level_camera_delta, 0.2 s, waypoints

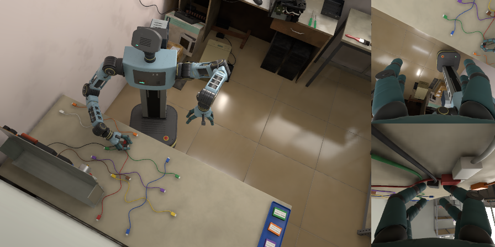R -239 1703 699, 74 64 -21, 27 0 96, 31, tips 18 -20 131, 19 27 131, -19 20 131, -19 -21 131. L 185 1269 681, 0 100 0, -100 0 2, 112, tips 19 66 131, 19 -66 131, -19 -66 131, -19 66 131. Base. Camera 1730, 8 89 46, 100 -8 0

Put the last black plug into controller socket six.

R496501501500500500496t500500500i500496500m500500500r500500500 L500500500500500500500 B500500500
